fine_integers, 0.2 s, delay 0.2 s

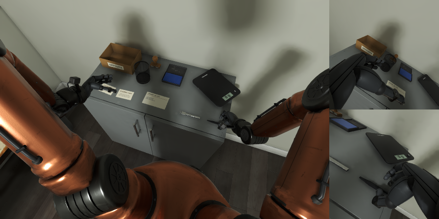R 462 -103 21, -1 45 -89, 100 1 0, 16, tips 14 19 90, 14 59 92, 5 37 62, -9 34 56. L 364 353 232, 55 -75 -36, -73 -65 24, 81, tips 13 10 103, 18 -89 104, 3 -89 105, -11 -90 102. Camera 44 23 736, 48 17 -86, 33 -94 0
46192,-10342,2076,-19510,-19723,-4556,1621,1363,1925,9043,1386,5945,9192,530,3665,6241,-858,3409,5577,36405,35280,23169,20443,-7263,12310,8060,1259,1026,10333,1776,-8897,10428,332,-8946,10526,-1058,-9014,10208

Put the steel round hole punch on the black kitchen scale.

46229,-10326,1265,-19602,-19642,-4572,1593,1374,1962,9045,1366,5937,9194,527,3602,6261,-809,3399,5563,36404,35263,23171,20441,-7268,12312,8060,1259,1026,10333,1776,-8897,10428,332,-8946,10526,-1058,-9014,10208
